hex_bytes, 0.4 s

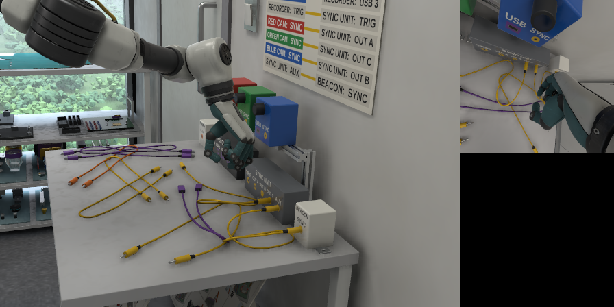R -6 375 1041, -36 93 -10, 93 35 -13, 7, tips 17 31 106, 18 63 108, 6 44 74, -10 40 66, -21 39 59. Base. Camera 494, 1 31 95, 100 -3 0

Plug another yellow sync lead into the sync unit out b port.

7517618949EE69224FEC8800800800800800800800800800800800800800800800800800800
